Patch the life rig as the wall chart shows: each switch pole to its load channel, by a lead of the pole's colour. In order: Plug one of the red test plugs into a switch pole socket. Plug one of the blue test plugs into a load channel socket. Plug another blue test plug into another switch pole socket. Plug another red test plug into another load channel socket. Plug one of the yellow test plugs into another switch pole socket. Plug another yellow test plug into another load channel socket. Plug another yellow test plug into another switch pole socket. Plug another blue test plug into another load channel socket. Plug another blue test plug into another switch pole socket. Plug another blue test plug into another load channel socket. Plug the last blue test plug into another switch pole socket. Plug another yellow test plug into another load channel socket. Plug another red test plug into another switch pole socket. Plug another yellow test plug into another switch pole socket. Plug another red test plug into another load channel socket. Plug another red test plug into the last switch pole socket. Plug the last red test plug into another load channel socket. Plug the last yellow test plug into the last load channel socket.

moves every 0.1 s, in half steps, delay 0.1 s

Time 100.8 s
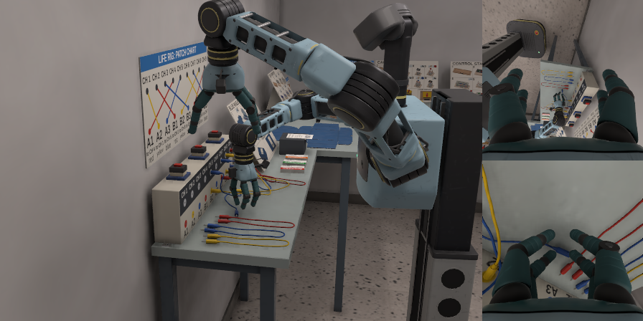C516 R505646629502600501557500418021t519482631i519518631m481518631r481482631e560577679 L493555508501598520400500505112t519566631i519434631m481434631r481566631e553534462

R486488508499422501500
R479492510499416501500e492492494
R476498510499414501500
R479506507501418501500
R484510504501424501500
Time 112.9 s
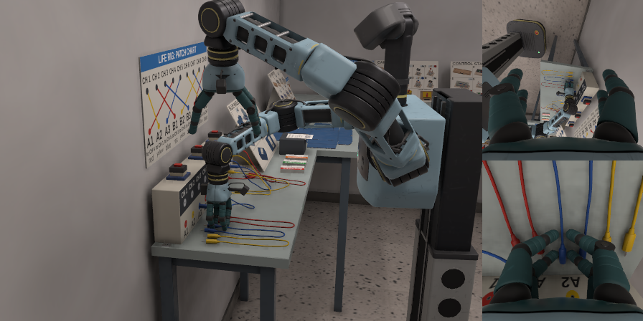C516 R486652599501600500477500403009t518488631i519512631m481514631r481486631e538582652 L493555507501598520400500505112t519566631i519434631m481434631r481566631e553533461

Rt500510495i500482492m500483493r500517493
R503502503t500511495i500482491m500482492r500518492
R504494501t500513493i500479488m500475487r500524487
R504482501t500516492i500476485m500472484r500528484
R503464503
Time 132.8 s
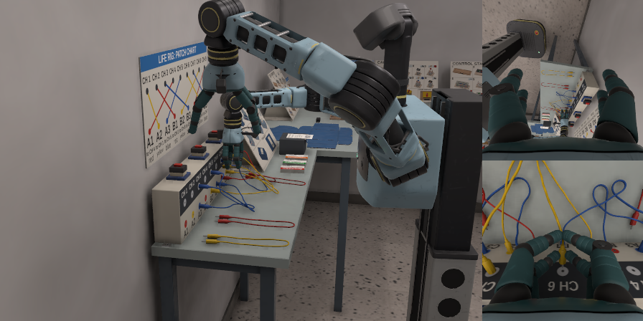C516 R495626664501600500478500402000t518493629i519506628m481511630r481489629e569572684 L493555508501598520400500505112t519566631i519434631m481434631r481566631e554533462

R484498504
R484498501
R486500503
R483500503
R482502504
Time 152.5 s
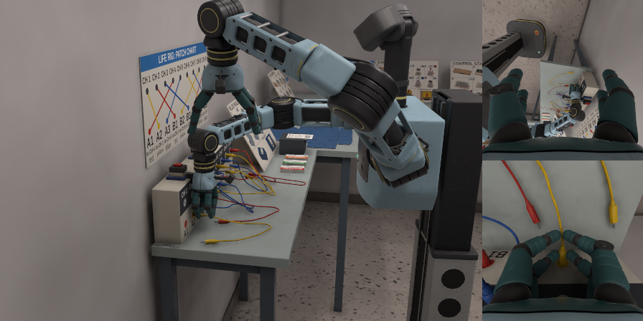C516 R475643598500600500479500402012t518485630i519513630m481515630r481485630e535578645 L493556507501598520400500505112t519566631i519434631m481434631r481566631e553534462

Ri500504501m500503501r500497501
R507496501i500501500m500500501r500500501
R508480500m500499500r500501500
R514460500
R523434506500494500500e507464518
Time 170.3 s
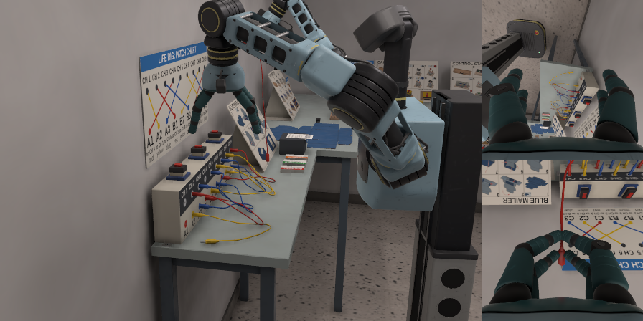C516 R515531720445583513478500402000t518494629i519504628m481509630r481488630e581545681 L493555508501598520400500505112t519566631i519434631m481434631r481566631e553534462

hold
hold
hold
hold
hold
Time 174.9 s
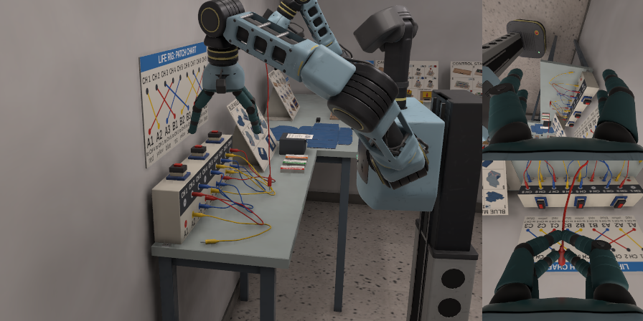C516 R518531663445582513478500402000t518494629i519504628m481509630r481488630e586546683 L493555508501598520400500505112t519566631i519434631m481434631r481566631e553534462

R511498363e485446465
R512498370e485446462
R511500391499500499500e482456462
R509500412
R506500438
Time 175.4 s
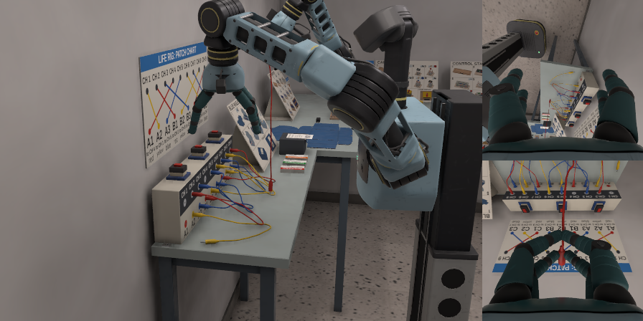C516 R520531636445582513478501402000t518494629i519504628m481509630r481488630e582536675 L493555507501598520400500505112t519566631i519434631m481434631r481566631e553534462

R505498456
R506498475
R503502486
R503516494499500496500
R501534496497500491500
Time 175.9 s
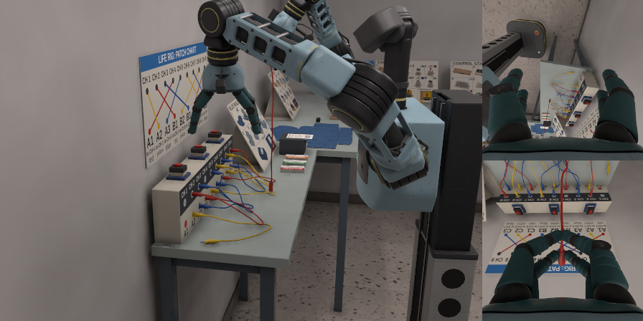C516 R520531628445583513478500402000t518494629i519504628m481509630r481488630e580534673 L493555508501598520400500505112t519566631i519434631m481434631r481566631e553534462

R500562494497500486500
R500584489495500480500
R496600470495498477500e482520510
R491606448495500474500e470510495
R485604422495500474500e455498477
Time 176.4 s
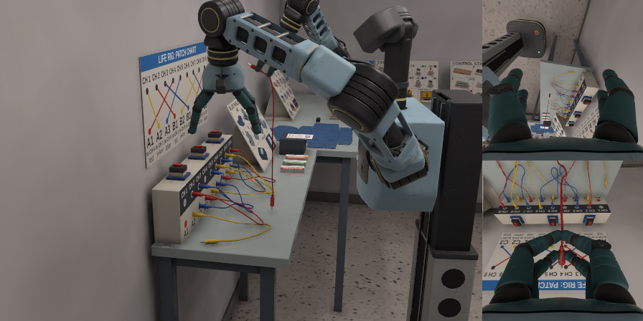C516 R520546625455589510478500402000t518494629i519504628m481509630r481488630e577538675 L493555508501598520400500505112t519566631i519434631m481434631r481566631e553534462

R482598402493500476500e441492460
R480592391495500477500e433490448
R478588387495498480500e428490439
R477588388495498480500e424494431
R476590389495498480500e424502429
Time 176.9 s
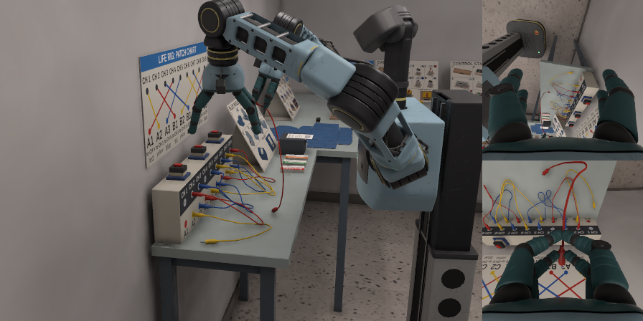C516 R515566605470595508478501402000t518494629i519504628m481509630r481488630e563536665 L493555507501598520400500505112t519566631i519434631m481434631r481566631e553534462

R471598399493500482500e426512430
R465606413493500482500e427528437
R457616436493500484500e428548450
R449624454494500486500e435558460
R445630467494500486500
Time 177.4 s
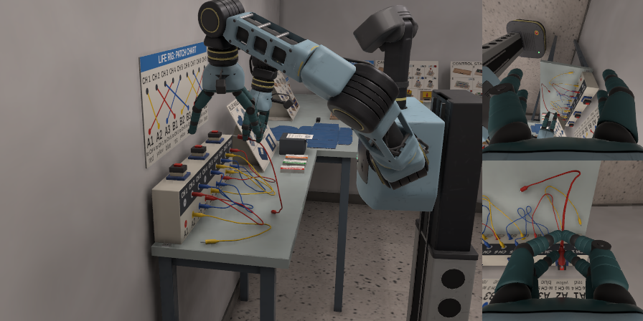C516 R508588586484599505478501402000t518494629i519504628m481509630r481488630e548541652 L493555507501598520400500505112t519566631i519434631m481434631r481566631e553534462

R444632471496500487500
R444632474494500489500
R444632474494500489500e454570456
R442632475494498489500e457572450
R439630478496498490500e461574446
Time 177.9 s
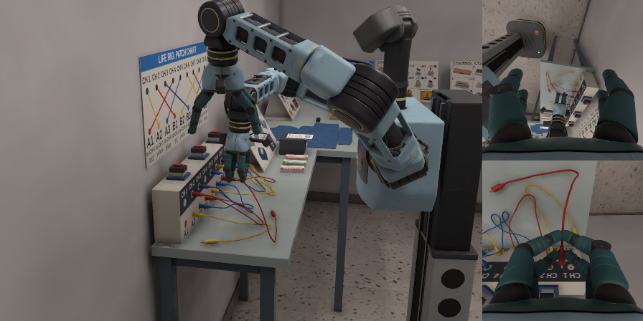C516 R496615580495600502478501403000t518494629i519504628m481509630r481488630e538555644 L493555507501598520400500505112t519566631i519434631m481434631r481566631e553534462

R439622487497500494500e468574450
R441610497497500497500e475568455
R443590505
R446570511
R456542512
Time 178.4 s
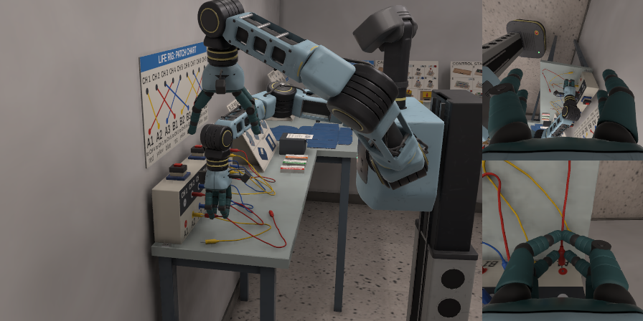C516 R484638578501600500478500402000t518494629i519504628m481509630r481488630e533569634 L493555507501598520400500505112t519566631i519434631m481434631r481566631e553534462

R466522511
R479508507
hold
R497498503
hold
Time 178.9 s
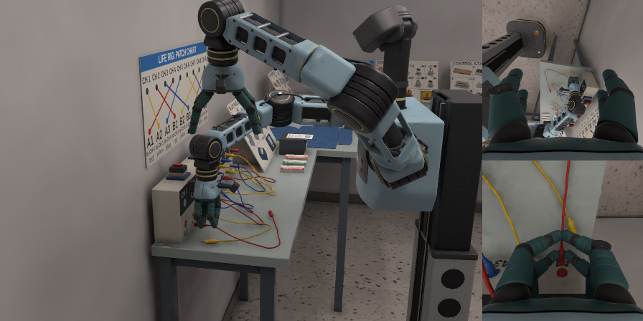C516 R478642579500600500478500402000t518494629i519504628m481509630r481488630e532572632 L493555507501598520400500505112t519566631i519434631m481434631r481566631e553534462

hold
hold
hold
R503500506
hold
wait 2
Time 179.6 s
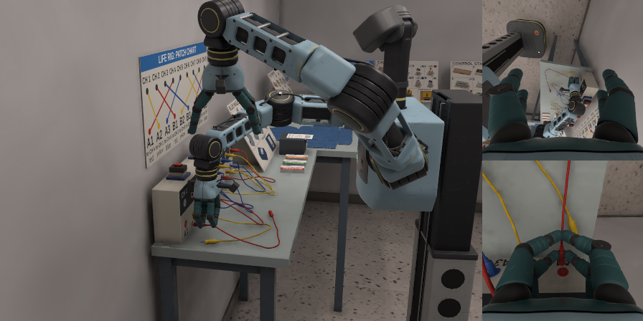C516 R478642580500600500478500402000t518494629i519504628m481509630r481488630e532572632 L493555507501598520400500505112t519566631i519434631m481434631r481566631e553534462

hold
R496498501
R490500501
R486500503
R486500503
R486498506501500501500
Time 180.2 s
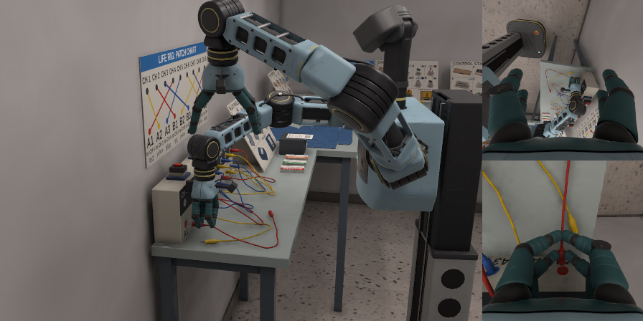C516 R476643580500600500478500402000t518494629i519504628m481509630r481488630e532573631 L493555507501598520400500505112t519566631i519434631m481434631r481566631e553534462

R486498506
R484498507
R483500506
R482500507
R482502507
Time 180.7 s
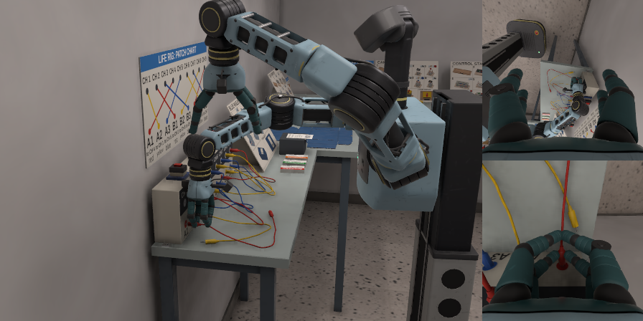C516 R474642580500600500478500402000t518494629i519504628m481509630r481488630e532573628 L494555507501598520400500505112t519566631i519434631m481434631r481566631e553534462

hold
R484502507
R489502506
hold
hold
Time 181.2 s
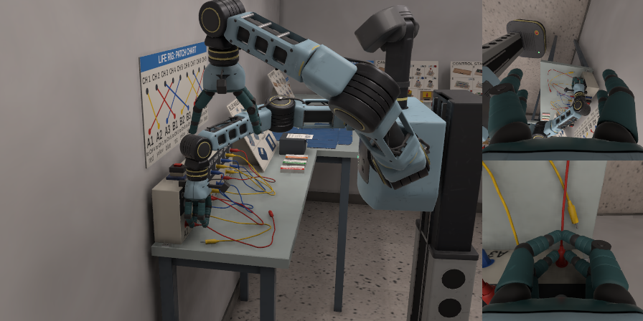C516 R472643580500600500478500402000t518494629i519504628m481509630r481488630e532575626 L494555507501598520400500505112t519566631i519434631m481434631r481566631e553534462

hold
hold
R497500503t500513493i500481488m500474484r500527485
R501498501500500500500t500503498i500493496m500487493r500515493
Rt500492502i500508502m500503500r500500499
R501498501t500488502i500514503m500509501r500494501
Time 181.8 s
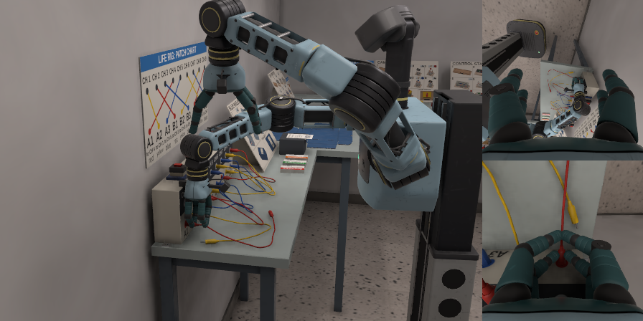C516 R472643580500600501478500402000t519493629i519505628m481510630r481487630e531574627 L493555507501598520400500505112t519566631i519434631m481434631r481566631e553534462

Rt500489502i500514503m500510501r500494501
Rt500494501i500509502r500494501
Rm500503500r500498500
R507496501
R516484502m500499500
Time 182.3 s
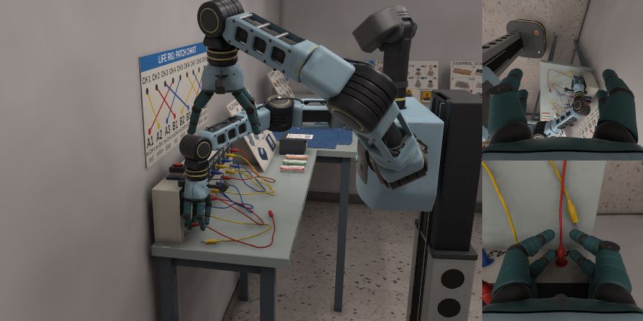C516 R472642580500600501478501402021t519481631i519518631m481519631r481481631e531574627 L493555507501598520400500505112t519566631i519434631m481434631r481566631e553534462

R531472497
R562468489e508464542
R595472482500502500500e509458550
R626484488500510500500e515458564
R643494500500522497500e521464572
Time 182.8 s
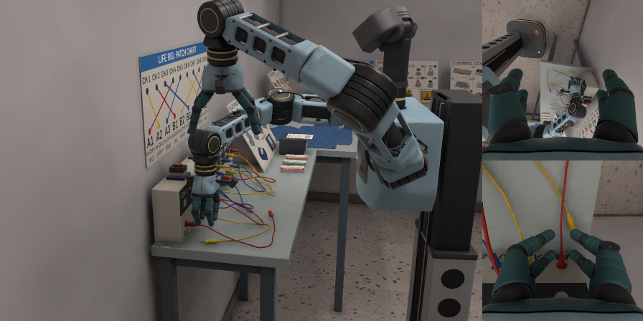C516 R482638578499600501478500402021t519481631i519518631m481519631r481481631e533567636 L493556507501598520400500505112t519566631i519434631m481434631r481566631e553534462

R638504530499542496500e526470581
R623510559499562496500
R602514587499580496500
R588516601499588496500
R580518610499592496500e561492602
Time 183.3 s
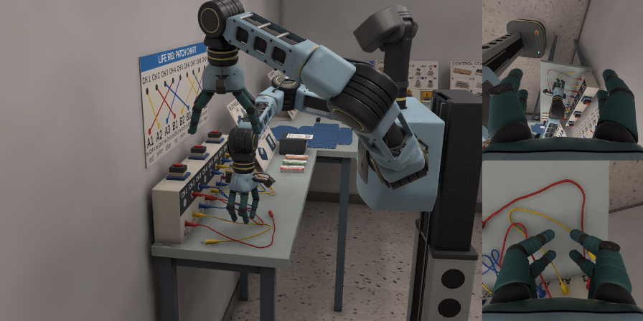C516 R507639587499600500444499417021t519481631i519518631m481519631r481481631e541562655 L493555507501598520400500505112t519566631i519434631m481434631r481566631e553534462

R575518611499594496500e570494600
R570516608500590497500
R566516601500584497500
R556518588500572497500
R543518573500560497500
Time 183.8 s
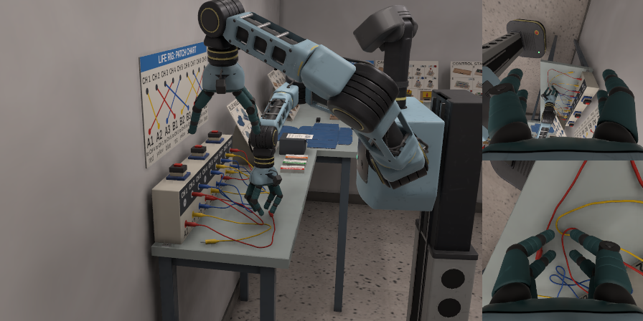C516 R521643608500600499406499466021t519481631i519518631m481519631r481481631e557562674 L493555507501598520400500505112t519566631i519434631m481434631r481566631e553534462

R529520550501542499500
R518522530501524499500
R510516513
R506510506501504499500
hold
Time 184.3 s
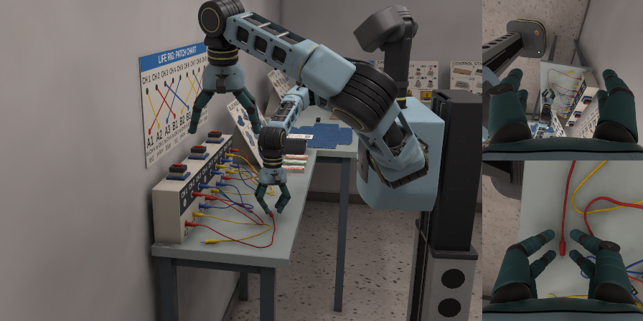C516 R526647617500600498401500488021t519481631i519518631m481519631r481481631e562565679 L493555508501598520400500505112t519566631i519434631m481434631r481566631e553534462

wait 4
R501498499
hold
R501500499
hold
hold
R500510500499500501500
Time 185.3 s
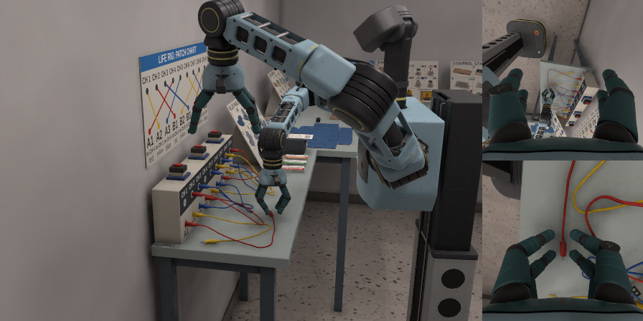C516 R526647617500600499401500489021t519481631i519518631m481519631r481481631e562565679 L493555508501598520400500505112t519566631i519434631m481434631r481566631e553534462

R500522500
R500532500
R503532500
R503524500e492504494
Rt500505500i500495500m500495500r500504500
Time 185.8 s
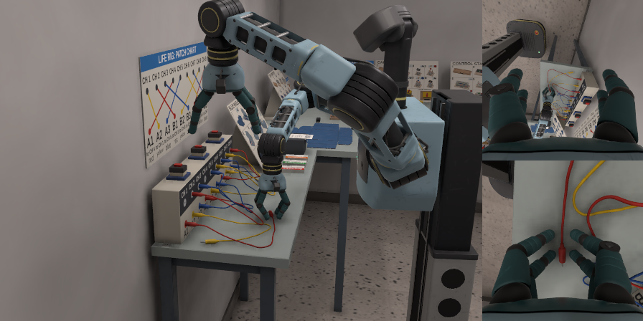C516 R526652617500600498401500489021t519481631i519518631m481518631r481481631e561567679 L493555508501598520400500505112t519566631i519434631m481434631r481566631e553534462

hold
Rt500505500i500495500r500504500
R504504501499502499500t500504500i500496500m500495500r500504500
Rt500502499i500496499m500496499r500503499
Rt500508497i500487495m500486495r500513496
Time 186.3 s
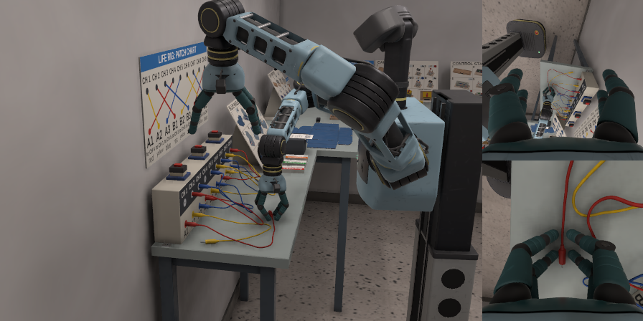C516 R526652617499600499401499489008t519488631i519512631m481515631r481486631e560566678 L493556507501598520400500505112t519566631i519434631m481434631r481566631e553534462

R504502501t500512495i500481491m500480492r500518492
R503494500t500515493i500477487m500475487r500524487
R501482501t500516491i500475484m500471483r500528483
R501464501499498501500
R501450501500492500500
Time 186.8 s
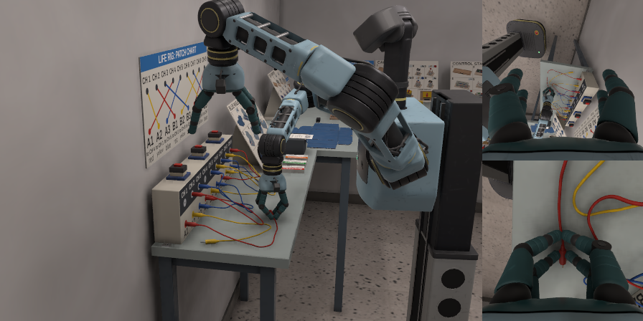C516 R526650617500600498401500490000t519492629i519505629m481511630r481489630e561566679 L493555508501598520400500505112t519566631i519434631m481434631r481566631e553534462

R493444504500474500500
R480442508500456500500
R456446515500436500500
R438452522500424500500e492484491
R423456528501418501500e483482483
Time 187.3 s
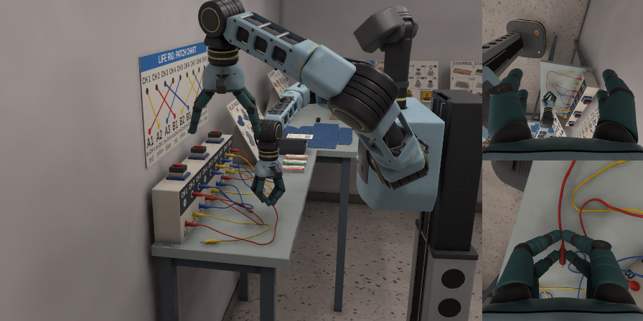C516 R520639619500600498409500459000t519492629i519505629m481511630r481489630e563562679 L493555508501598520400500505112t519566631i519434631m481434631r481566631e553534462

R415458530501416501500
R413458532501416501500
R413460532500416503500
R418462533500420503500
R422466532501428504500
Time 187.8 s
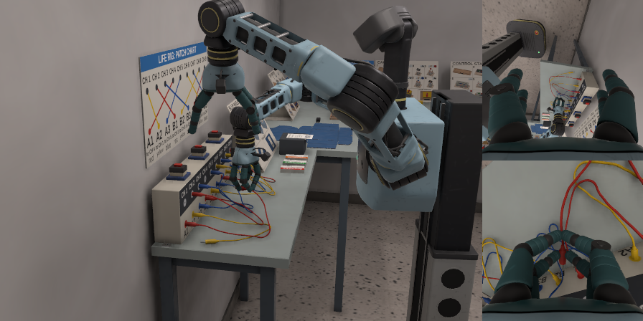C516 R502631626501600499448499415000t519493628i519504628m481511630r481489630e559561676 L493555508501598520400500505112t519566631i519434631m481434631r481566631e553534462

R432472528501440504500e473494476
R440478522501452504500
R453486515500468503500
R467492510
R482496507501494501500
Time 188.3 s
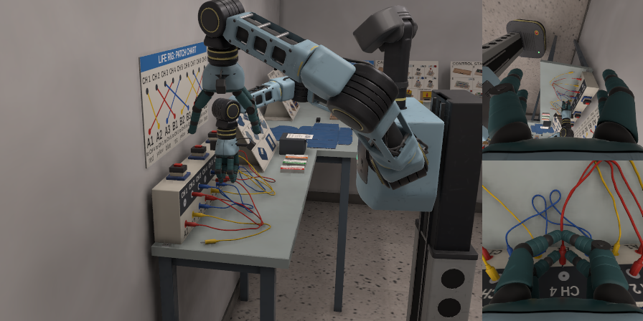C516 R491627630500600499477499403000t519493628i519504628m481511630r481489630e555560672 L493555508501598520400500505112t519566631i519434631m481434631r481566631e553534462

R493498504501498501500
hold
hold
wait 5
R497498500
R490498501
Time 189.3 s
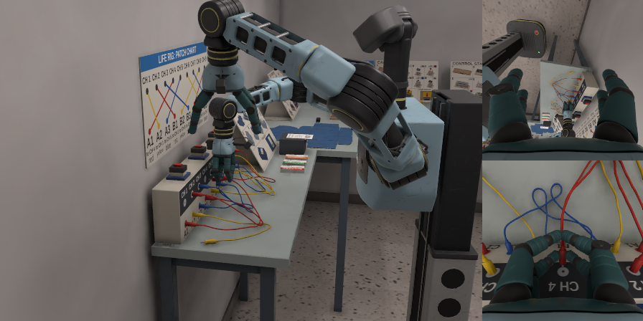C516 R489626630500600500478500402000t519493628i519504628m481511630r481489630e553560671 L493555508501598520400500505112t519566631i519434631m481434631r481566631e553534462

R486498503
R484498504
R484500504501500501500
R484500504
R484500504i500478486
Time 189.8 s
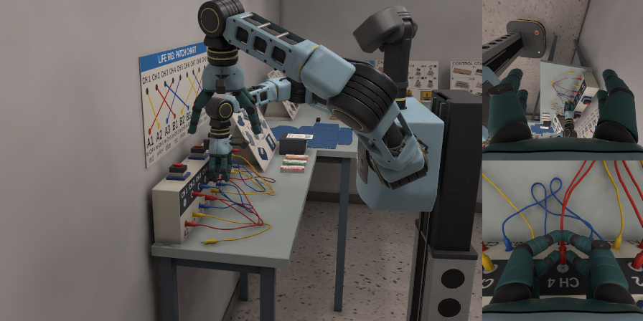C516 R486626631500600500478500402000t519493628i519504628m481511630r481489630e551561669 L493555508501598520400500505112t519566631i519434631m481434631r481566631e553534462

R484500504
R483500506
R483500506
R483500506
hold
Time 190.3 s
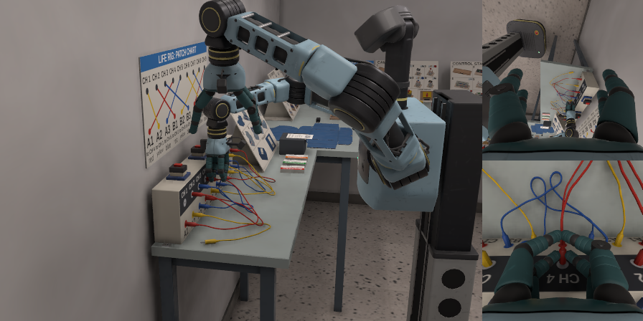C516 R484626631500600500478500402000t519493628i519504628m481511630r481489630e550562667 L494555507501598520400500505112t519566631i519434631m481434631r481566631e553534462

hold
R491500503
Rm500472484
hold
hold
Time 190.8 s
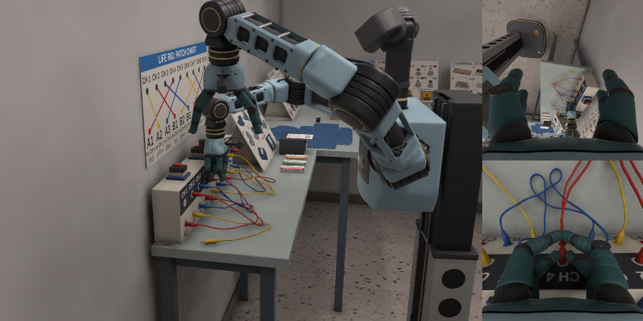C516 R483626632500600500478500402000t519493628i519504628m481511630r481489630e549562667 L494555507501598520400500505112t519566631i519434631m481434631r481566631e553534462

R499500501t500515492m500473484r500528484
R501500501t500509496i500486492m500480490r500520490
R503500500500500500500t500498500i500501499m500495497r500505497
Rt500490503i500513503m500506501r500494501
Rt500489502i500515503m500508501r500493501
Rt500491502m500508502r500493502
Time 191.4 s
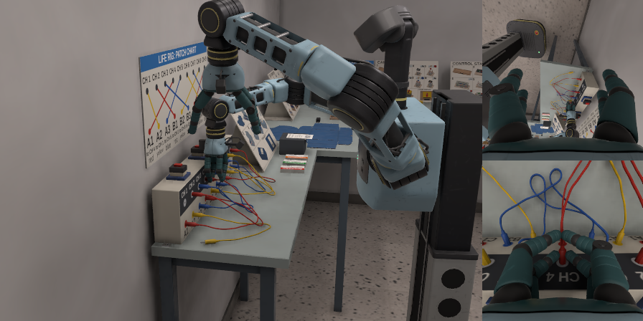C516 R482626631500600500478500402007t519487630i519510629m481513630r481486630e550562667 L493555508501598520400500505112t519566631i519434631m481434631r481566631e553534462

Rt500496500i500506501m500505501r500495501
R504494499t500499500m500501500r500498500
R507482493
R511472480500496500500r500501500
R513470453500490500500e492480483
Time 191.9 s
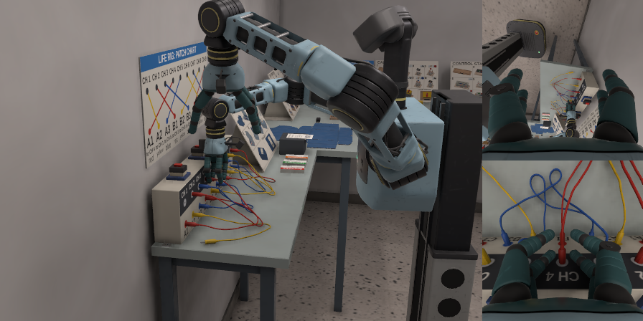C516 R483625631500600500478500402022t519481631i519519631m481519631r481481631e550561667 L493555508501598520400500505112t519566631i519434631m481434631r481566631e553534462

R513474422500482500500
R511482391500476500500
R508490371499472499500
R507496361499470499500e451498422
R507500359499468499500e453496412
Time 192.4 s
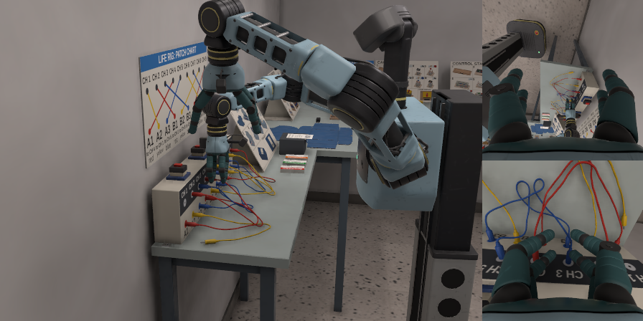C516 R485621612501600501492501400022t519481631i519519631m481519631r481481631e543558658 L493555507501598520400500505112t519566631i519434631m481434631r481566631e553534462

R507500356499468499500e456498403
R507506359499468499500e458506398
R507528367500470500500
R507556384499474501500
R505586419499482501500
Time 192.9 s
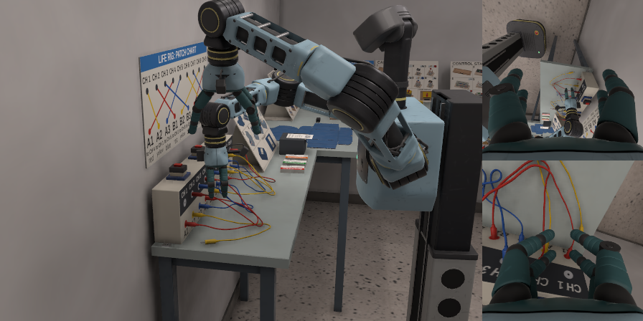C516 R485624583502600501515501401022t519481631i519519631m481519631r481482631e535560637 L493555507501598520400500505112t519566631i519434631m481434631r481566631e553534462

R503604455
R503602483499496501500e489550477
R503588497e493542487
R503566503e497530494
R503546503e497522494
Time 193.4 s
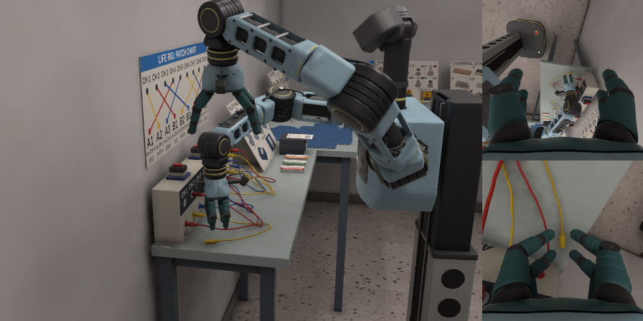C516 R485643575502600501521501402022t519481631i519519631m481519631r481482631e532570631 L493555507501598520400500505112t519566631i519434631m481434631r481566631e553534462

R503526503
hold
hold
hold
hold
